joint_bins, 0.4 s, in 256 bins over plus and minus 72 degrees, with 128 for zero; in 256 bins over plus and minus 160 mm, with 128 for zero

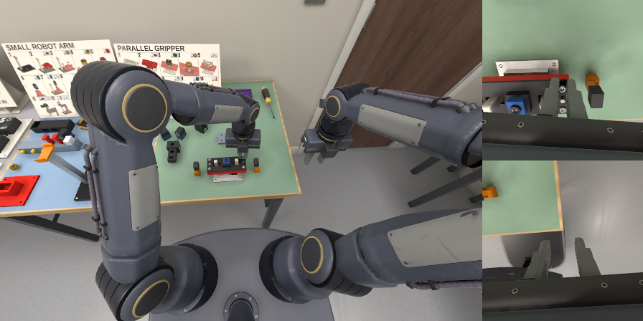R joints 14 1 18 120 -23 62 15, 337 -249 172, 0 0 -100, 0 -100 0, 32. L joints -39 47 -6 93 -15 53 37, 431 -40 79, 0 0 -100, -12 -99 0, 9. Torso joints 431. Base. Head -4 58. Camera 41 -6 670, 53 -4 -85, -7 -100 0

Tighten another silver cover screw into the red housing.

128 128 128 128 128 128 128 73 140 129 148 127 111 132 59 14 128 128 128 128 128 128
